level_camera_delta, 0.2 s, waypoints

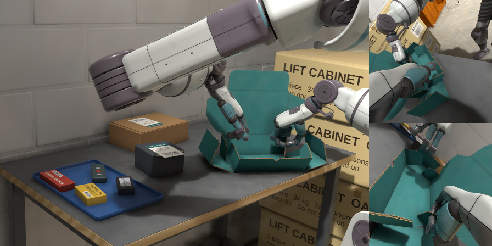R 392 523 1615, 5 96 28, -98 0 18, 0, tips 25 49 132, 27 67 136, 9 55 79. L 134 452 1460, -29 95 13, -93 -26 -26, 0, tips 83 -118 99, 33 -101 130, 7 -105 137. Base. Camera 571, 2 27 96, 100 -6 0

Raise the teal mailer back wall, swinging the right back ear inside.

R500508499499500500500t502518490i504481487m500500500 L499516502500498500500i500500500m500500500 B500500500
